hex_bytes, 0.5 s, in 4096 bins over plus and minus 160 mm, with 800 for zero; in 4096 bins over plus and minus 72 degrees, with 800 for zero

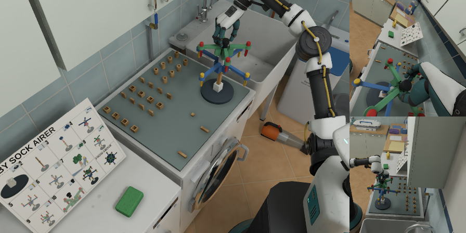R 205 735 963, 0 100 0, -86 0 -50, 41, tips 15 19 124, 24 75 126, 6 75 125, -10 40 66, -22 40 59. Base. Camera 1901, 0 79 62, 100 0 0

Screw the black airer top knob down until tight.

7FC7FD8088067F581BDB580087780A80A76E8017FF78880080080080080B7F380B800800800
